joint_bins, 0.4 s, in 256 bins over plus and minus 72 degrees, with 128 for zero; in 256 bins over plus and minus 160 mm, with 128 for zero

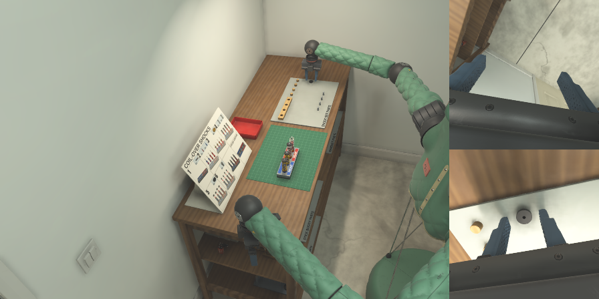R joints -34 74 47 73 74 -97 -99, 450 -1042 33, 0 0 -100, -95 33 0, 45. L joints 91 46 -77 95 92 -103 50, 821 257 230, 0 0 -100, 0 100 0, 110. Torso joints 582. Base. Camera 755 1018 1395, 10 -73 -67, -99 -3 -12

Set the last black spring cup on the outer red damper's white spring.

128 128 126 128 128 130 128 104 128 128 128 128 128 128 128 255 128 128 128 128
